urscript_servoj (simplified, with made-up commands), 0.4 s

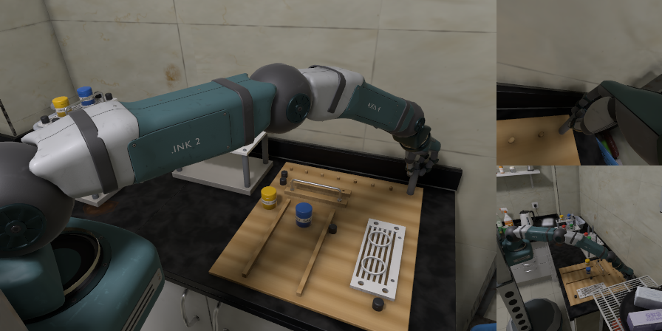R joints 41 82 36 20 14, 682 -511 84, 16 5 -99, 62 -79 7, 10, tips 16 35 125, 22 61 126, 4 60 125. Torso joints 712. Base. Camera -147 -313 601, 81 24 -53, 25 -97 -6
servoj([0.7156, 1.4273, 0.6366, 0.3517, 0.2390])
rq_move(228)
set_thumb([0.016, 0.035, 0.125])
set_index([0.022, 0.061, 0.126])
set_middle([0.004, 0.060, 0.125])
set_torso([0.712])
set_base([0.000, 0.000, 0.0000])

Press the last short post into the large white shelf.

servoj([0.7162, 1.4292, 0.6337, 0.3530, 0.2387])
rq_move(255)
set_thumb([0.014, 0.050, 0.121])
set_index([0.021, 0.055, 0.124])
set_middle([0.004, 0.053, 0.123])
set_base([0.000, 0.000, 0.0003])
